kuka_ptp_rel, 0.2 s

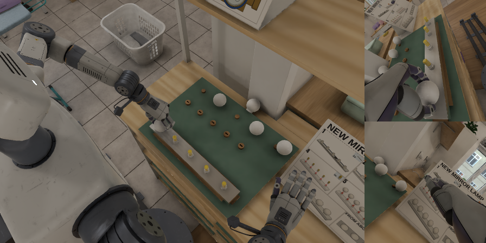R joints 21 85 -72 121 -50 -33 123, 442 -338 135, 46 10 -88, 86 19 47, 30, tips 55 104 75, 27 143 97, 4 153 102, -17 145 97, -40 123 85. L joints 57 65 -99 119 63 -28 -11, 370 176 77, 0 0 -100, -36 93 0, 46, tips 14 -15 124, 24 -77 125, 6 -77 125, -10 -41 57, -22 -41 52. Torso joints 872. Base. Camera 135 -373 1022, 27 45 -85, 74 -67 -12

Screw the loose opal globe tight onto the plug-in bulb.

R: PTP_REL {A1 -0.04, A2 0.02, A3 -0.04, A4 0.19, A5 0.07, A6 -0.20, A7 -0.19}
L: PTP_REL {A1 4.56, A2 -2.00, A3 -3.41, A4 -3.60, A5 19.51, A6 -2.70, A7 -26.29}
L: GRIP(31.7)
L: SET_ring({ring_x 0.1, ring_y -1.0, ring_z -1.2})
L: SET_little({little_x -0.3, little_y -0.9, little_z -0.6})
